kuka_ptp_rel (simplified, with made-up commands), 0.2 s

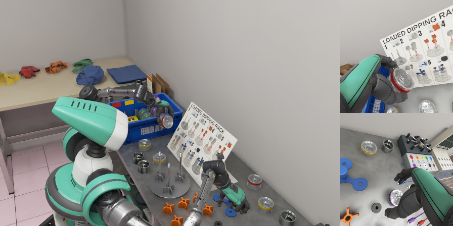R joints 113 73 -81 113 69 -95 77, 533 -332 130, -5 12 -99, 77 -62 -11, 74, tips 15 2 124, 24 91 125, 7 92 125, -10 40 66, -22 39 60. L joints 150 67 -103 124 81 -86 76, 503 221 241, 15 -10 -98, -94 -31 -11, 59, tips 16 -9 125, 23 -84 125, 6 -83 125, -10 -43 56, -22 -41 51. Torso joints 144. Base. Camera -87 -1046 1059, 38 79 -49, 90 -43 1

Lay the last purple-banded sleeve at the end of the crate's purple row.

R: PTP_REL {A1 -2.65, A2 5.72, A3 -2.23, A4 4.12, A5 -6.43, A6 4.07, A7 -1.54}
R: GRIP(74.6)
L: PTP_REL {A1 -1.92, A2 7.21, A3 2.28, A4 -1.87, A5 2.73, A6 -3.54, A7 -14.70}
L: GRIP(44.8)
SET_torso({t1 1.0})
